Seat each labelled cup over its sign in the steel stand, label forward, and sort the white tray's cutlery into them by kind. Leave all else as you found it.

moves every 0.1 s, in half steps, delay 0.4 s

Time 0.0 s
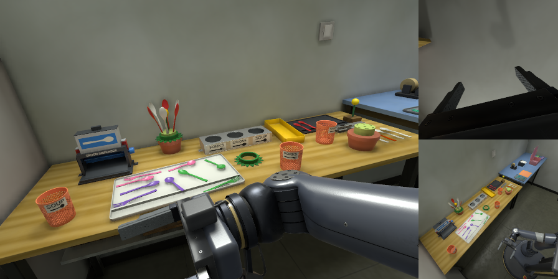C523 R471554292405507468531491405110e564511246

hold
R502496499
R502488499e500488500
R501478502e499476503
R501468502e499466503
R500458500e502462499
R502450499e502460495
R503450501e503460497
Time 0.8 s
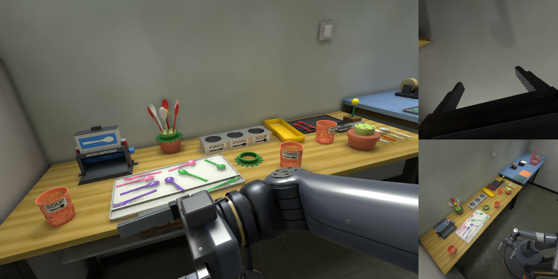C523 R471551291405508468531491405110e564509245

R503458501e500460500
R500456500e500460500
R500458500e500458500
R502460499e500458500
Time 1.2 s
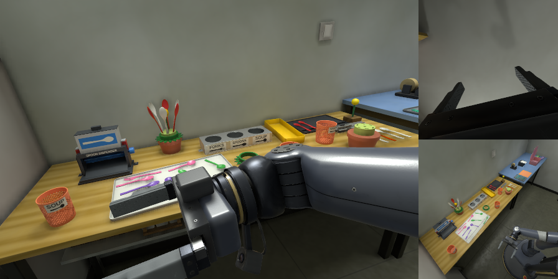C523 R471541292405508468531491405110e565500245

R503458501e500458500
R503456501e500458500
R500460500e498458501
R500460500e501458502
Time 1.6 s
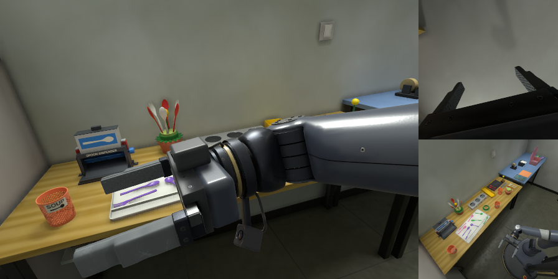C523 R471532291405508468531491405110e565491245

R502460499e500460500
R503460501e500460500
R503460501e498460501
R500460500e500460500
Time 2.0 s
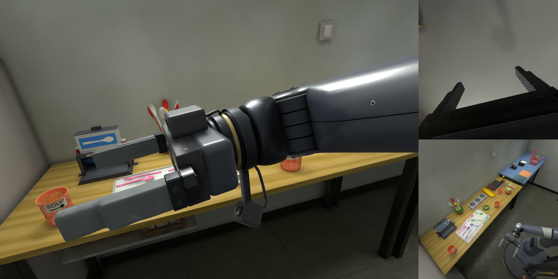C523 R470523292405508468531491405110e565482245

R500460500e500460500
R503460501e500460500
R503458501e500458500
R502464499e499458503
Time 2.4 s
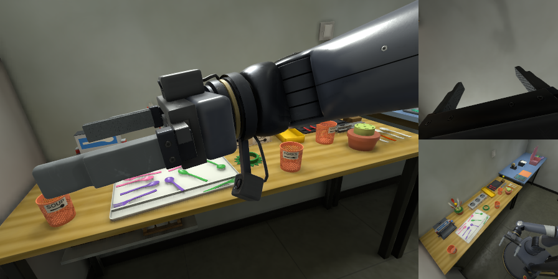C523 R470514292405508468531491405110e565473245

R500474500e496460506
R501486502e498476505
hold
hold
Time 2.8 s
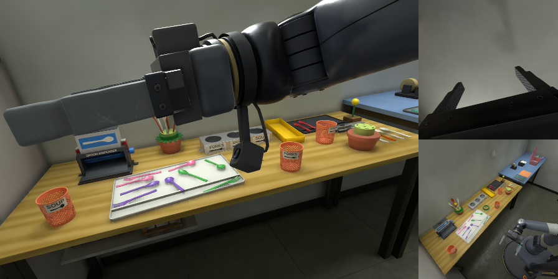C523 R471506291405508468531491405110e565464245

hold
hold
R502498499 B502500500
B508498500
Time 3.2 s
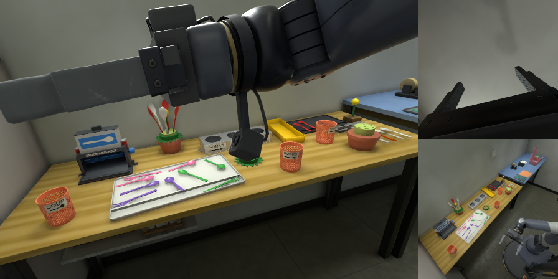C523 R471504292405508468531491405110e564461246

B517496500
B527494500
B536493499
B543491499
B550489499
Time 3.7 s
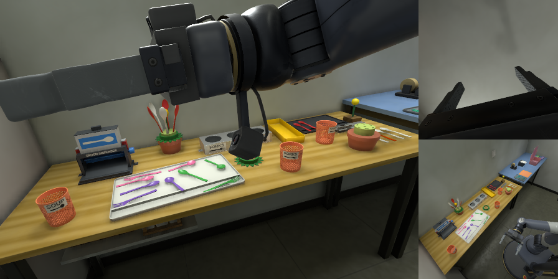C523 R471504293405508468531491405110e565461249

B556488499
B562487499
B564486499
B565486499
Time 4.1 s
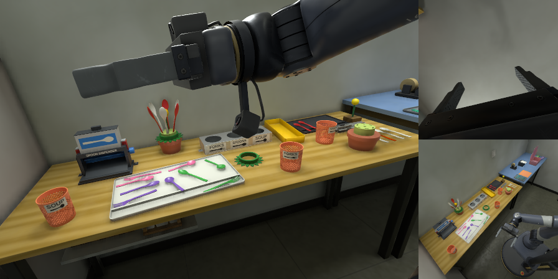C523 R474504310405508468531491405110e568461267

B567486499
B566486499
B563486499
B560487499
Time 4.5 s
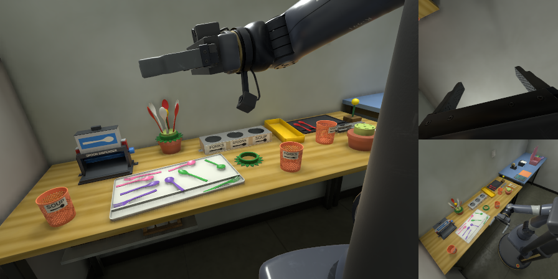C523 R478504338405508469531491405110e572461295

B556488499
B549490499
B541491499
B533493500
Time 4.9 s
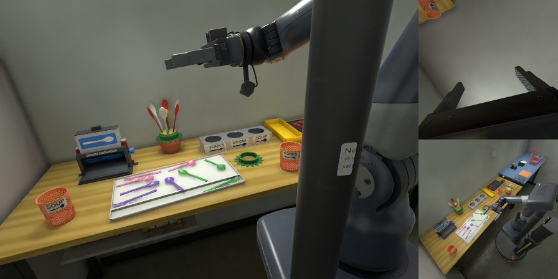C523 R483504367405508469530491405110e577461324

R501498497 B525495500
B516497500
hold
hold
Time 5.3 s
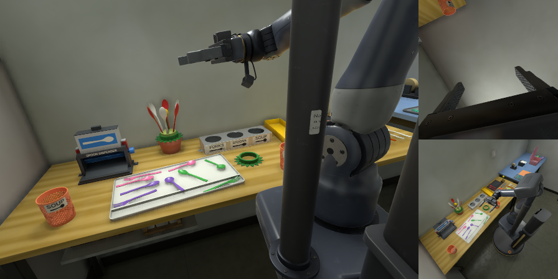C523 R487504389405508469530491405110e580461343

hold
hold
hold
R494498501507496497500
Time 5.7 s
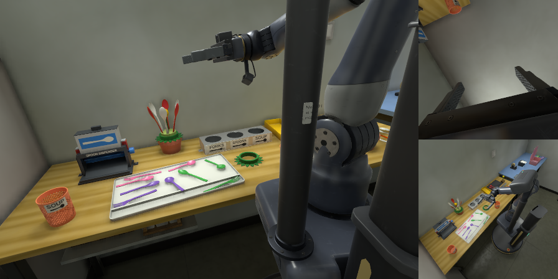C523 R488504394405508469530491405110e581461347

R483498501515490493500
R471500504523486487500
R459506507534480482500
R449520508542476476500
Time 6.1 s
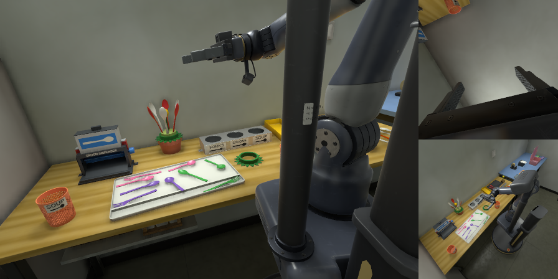C523 R487504394405508469530491405110e581461347

R440534512547472472500
R438546517550472470500
R437556520553472471500
R435562521552472474500
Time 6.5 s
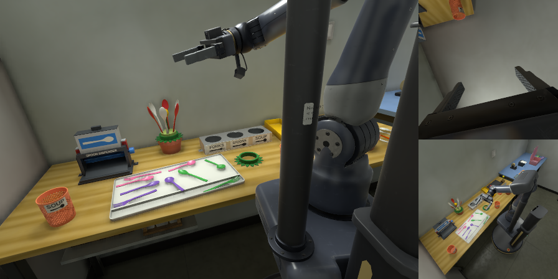C523 R480505395412526460543507410110e577460356

R431566523552472474500
R430568521553472476500
R428568520554472480500
R424566517553472482500
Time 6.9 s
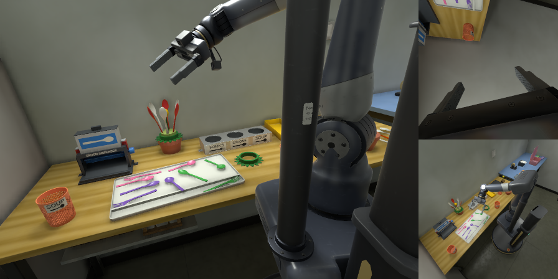C523 R466516399430559460565527429110e565460369

R423564513552472483486
R420562508552470485500
R418560502554468489500
R413558493553468491500
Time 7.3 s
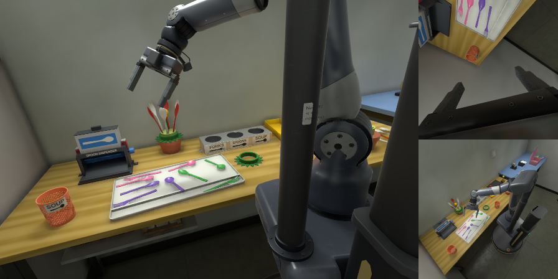C523 R449532403451583475583537459110e547464376

R409554484553466491500
R410550475552466494500
R408548467551466496500
R409546454552464498500
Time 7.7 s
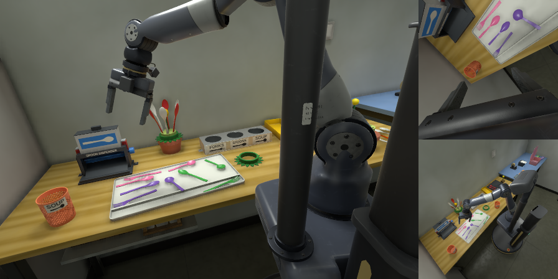C523 R433544405462593497592537490096e532470377

R410544442551462501500
R414540432549462502500
R419538423547462501500
R433532425538466502500
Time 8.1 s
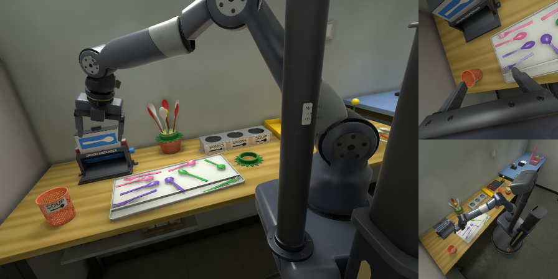C523 R410557399464589528591526533096e510484369

R448526434530472504500
R465516452521480503500
R482508471512488503500
R494502487
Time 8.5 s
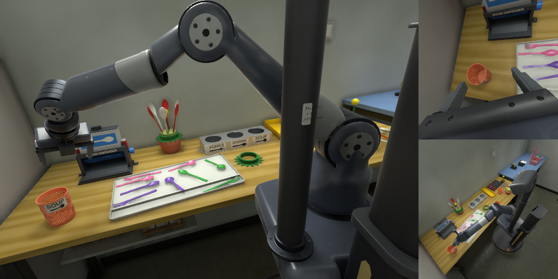C523 R391566383453576545576509564096e498497358

hold
R502500504500500500500
hold
hold
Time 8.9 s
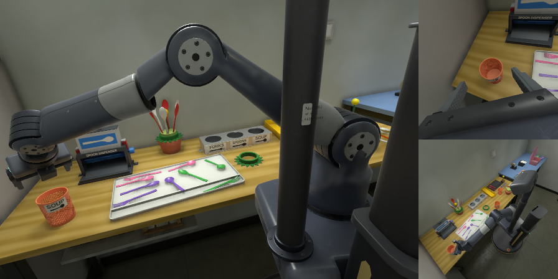C523 R384569374446568549567500574096e496501353

R498506505
R493516514501500502500
R483536525503500503500
R476548533504500505500
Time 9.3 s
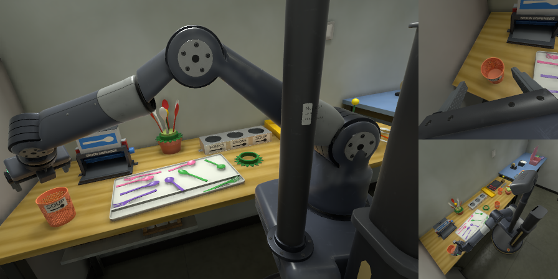C523 R383569374445568549567500574096e495502354

R472560539504500505500
R469562543504500505500
R467560539504500505500
R470552531502500505497
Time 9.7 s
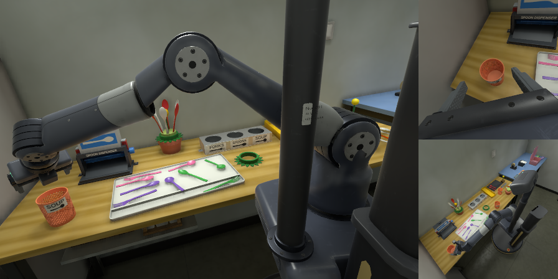C523 R380575378445567550567500574096e492508355

R478540523502500505500
R482532519503500503500
R486522513503500503497
R492518510
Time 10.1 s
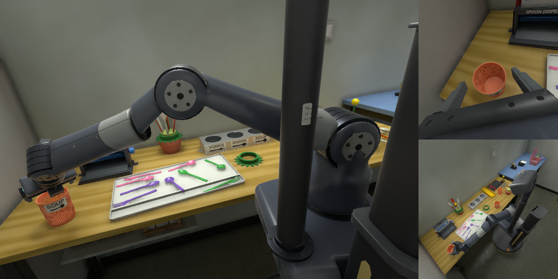C523 R373588386443563552567500574096e485522359

R496508506501500502497
hold
R503498501500500500497
hold
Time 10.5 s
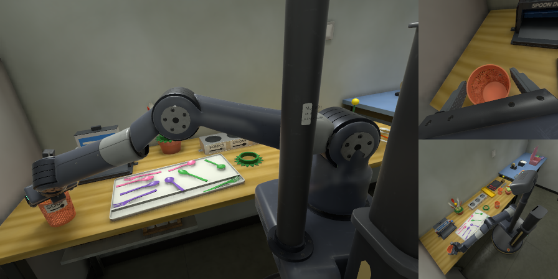C523 R369595389442561553567499574090e483529360

R503498501500500500497
hold
R502498499500500500497
hold
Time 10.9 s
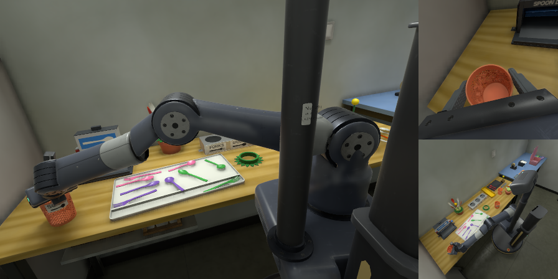C523 R369596390441561554567500574084e483531360

hold
R503498501
hold
hold
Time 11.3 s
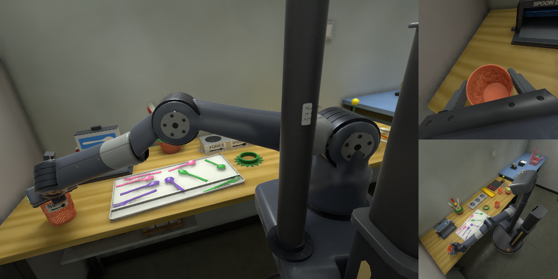C523 R369596390441561554567499574081e483531360

R503494501
R503484501
R506474504
R525460515500500496500
R546448529503498492500
R566452544504498489500
R581464553505500487500
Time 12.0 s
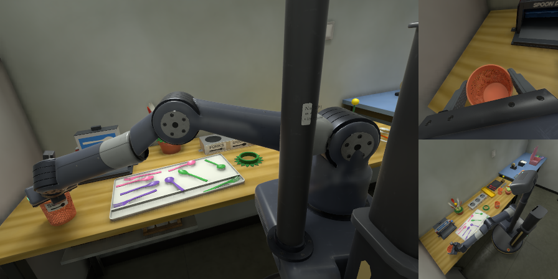C523 R369594390441561554567499574081e483529360

R591476560505500487500
R591484560504498489500
R591488560502500490500
R591488560500500491500
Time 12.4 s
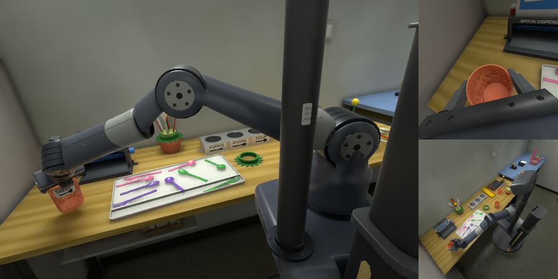C523 R380585398445563554566493575081e490510364

R589488560501500493500
R592488561502502495500
R591488560500502496500
R591488560498504496500
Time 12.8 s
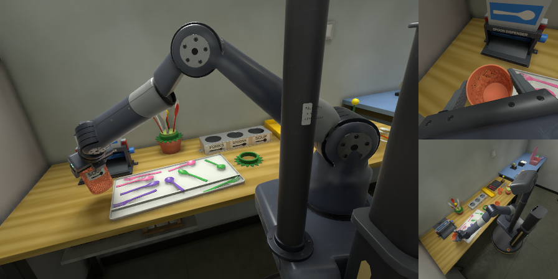C523 R399582411449566556565486575081e501494371

R592488561498504496500
R589490560499504498500
R592488561499506498500
R591488560497506499500
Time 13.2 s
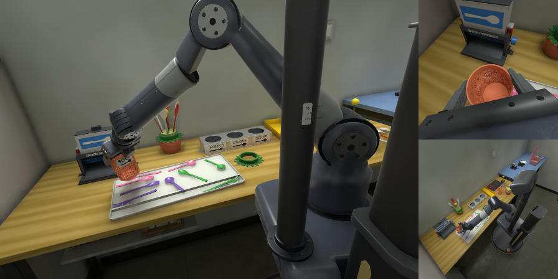C523 R419579424452568556565484575081e512484377

R591488560498506501500
R592488561498508501500
R589488560496510502500
R588488559497510503500
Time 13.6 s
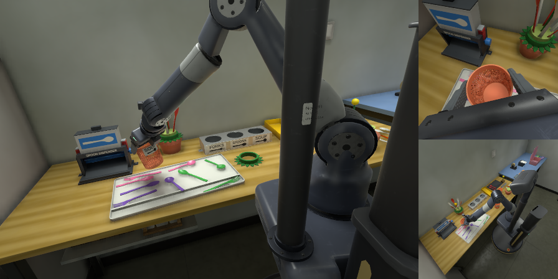C523 R438577437455569557567484573081e523476382

R588488559499510503500
R591488560499510503500
R592486561500512504500
R591486560500512504500
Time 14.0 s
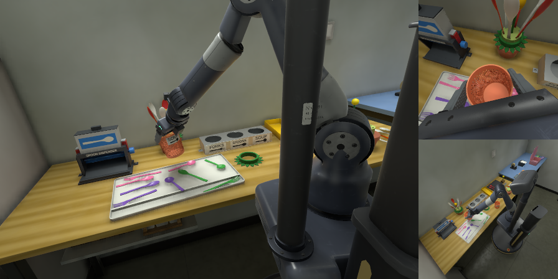C523 R458575450457570557571487569081e534471387

R591488560498514505500
R589486560498514505500
R591488560500514504500
R592486561502512505500
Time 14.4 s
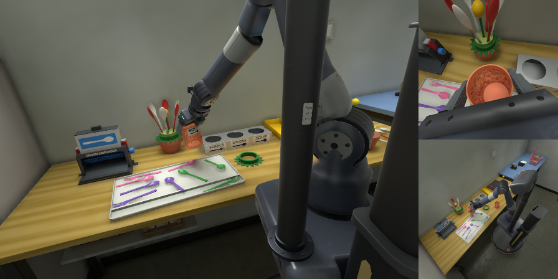C523 R478572463460569560577489563081e544468390

R592486561502512505500
R591486560501514506500
R589486560502514505500
R592486561502512505500
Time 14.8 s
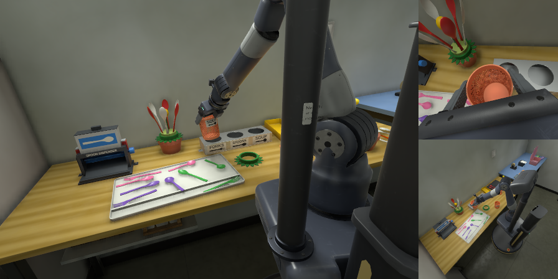C523 R497570477463568563583493555081e552467393

R591486560502512504500
R592486561502512504500
R591490560502510505500
R591498560504510505500
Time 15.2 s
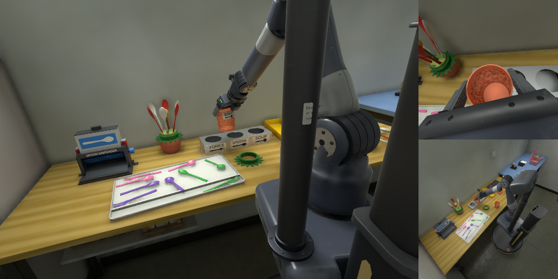C523 R516567490466566567588497547081e559467397

R588512559504508505500
R579530552503506503500
R557548538503506501500
R534558522503504501500
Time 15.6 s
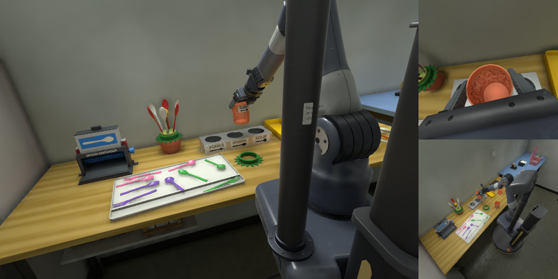C523 R536566503469564571591500540081e566469403

R518548510503502501500
R507530501502502499500
R501514497
hold
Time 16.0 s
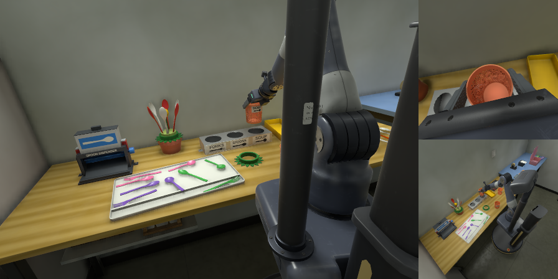C523 R551574513471562573593501536081e570476415

hold
hold
hold
hold
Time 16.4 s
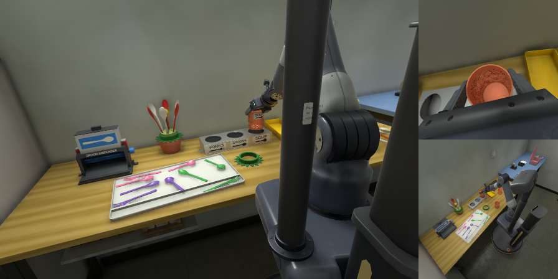C523 R552580514472561574593500535081e570478418

R498496496
hold
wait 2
R503508497
R505516496
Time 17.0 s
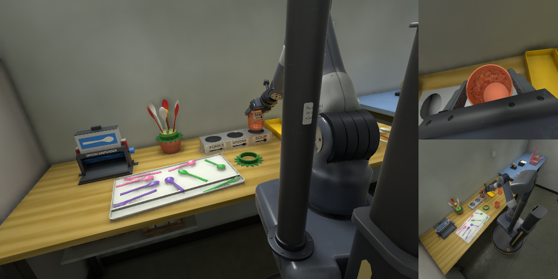C523 R552580514472561574593500536081e570478417

R504524498
R502528499
R502534499
R501540497502500499500
R501538497
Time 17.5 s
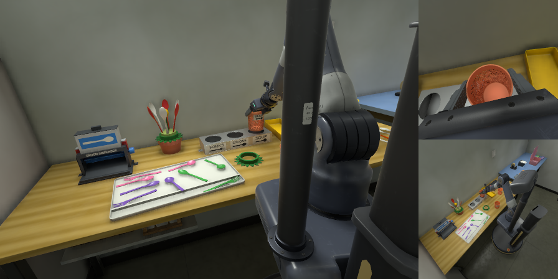C523 R552582514472561574593500536081e570480419

R501534497
R502524499
R502516499500500500514
R502508499
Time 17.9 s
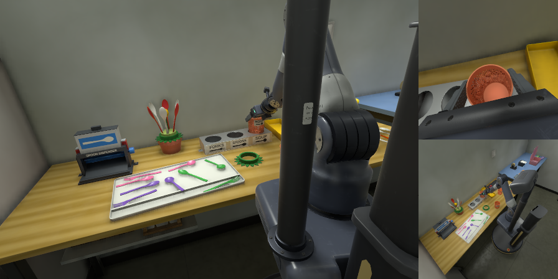C523 R552591514472561574593500536081e570484425

hold
hold
R501496497
R502486495
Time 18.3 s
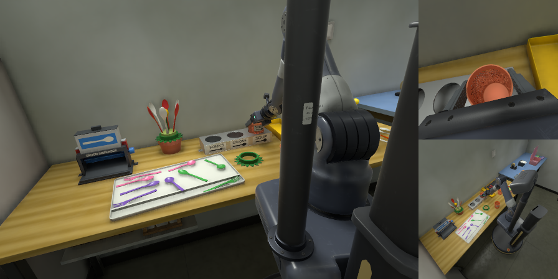C523 R552596514472561574593500536088e570487428

R504470489
R512446479
R522426470
R542420461500502500500
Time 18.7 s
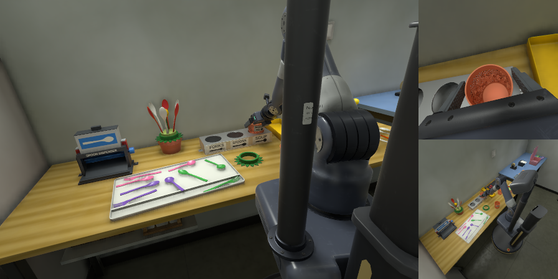C523 R552596514472561574593500536095e570486427

R563428456498502501500
R585452455497502499500
R597474458
R605494461497502499500
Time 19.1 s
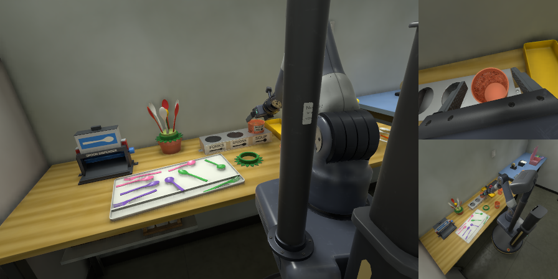C523 R556583509472561574593500535095e573476415

R607508464
R607514464497502499500
R607514464
R605512465499502498500
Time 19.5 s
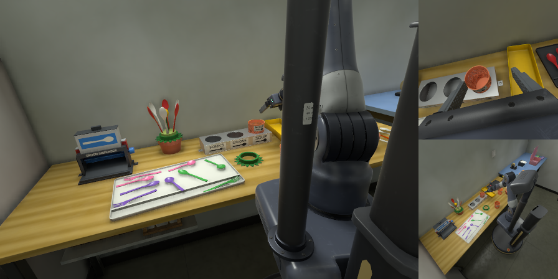C523 R575574499473562574594500534095e581471405

R606512467497504499500
R605514465497504499500
R607514464
R596512469497502499500
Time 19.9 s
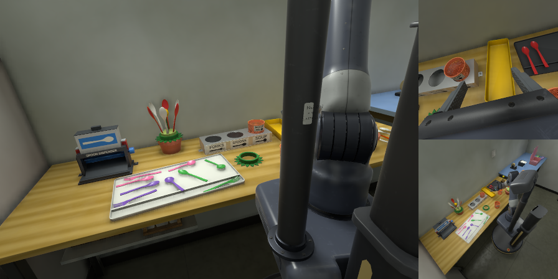C523 R598577492474563573594500533095e593472403

R582510473
R561508479499502498500
R538504487499502498500
R517500494
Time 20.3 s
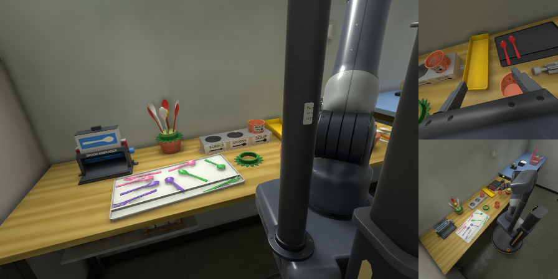C523 R621580484476564573595500531095e604475402

hold
R499500498
hold
hold
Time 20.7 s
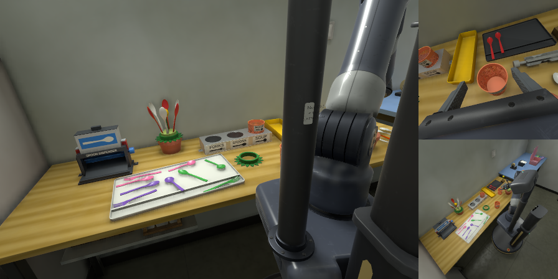C523 R633581481477565572595500530095e609477401

hold
hold
R498500501
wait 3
R498508505
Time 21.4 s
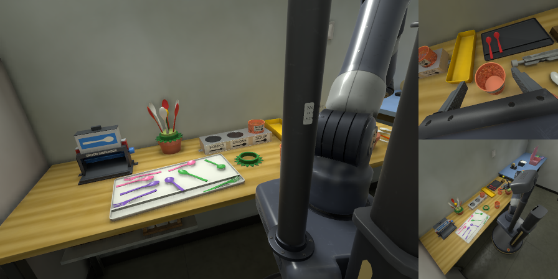C523 R633582481477565572595500530095e609477401

R496520515503498501500
R492538526505496502500
R489550534505496502500
R488546532504496500500
R489536525
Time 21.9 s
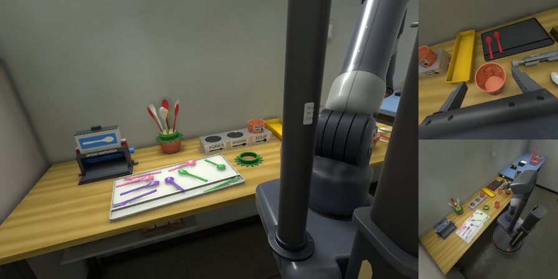C523 R632583482477565572595500530095e610479403

R493526519503500501500
R494518516503500501484
R495510509
R498504501
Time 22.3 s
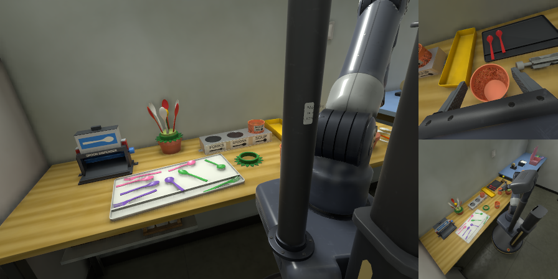C523 R630593488474562574594500533095e614486411

hold
R501494497500500500496
R499486498
R494474501
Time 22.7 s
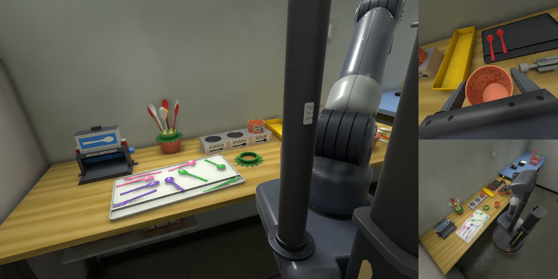C523 R629597491474561574594500533083e615489414

R475456503498504501500
R454440506497506499500
R429438508497508497500
R413446511497508497500
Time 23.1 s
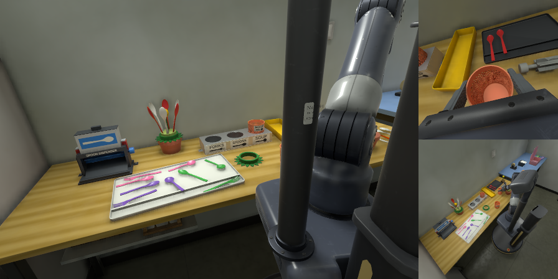C523 R629595491474561574594500533081e614487412

R401454514497508497500
R401462514498508495500
R400466513499506494500
R398466513500506496500
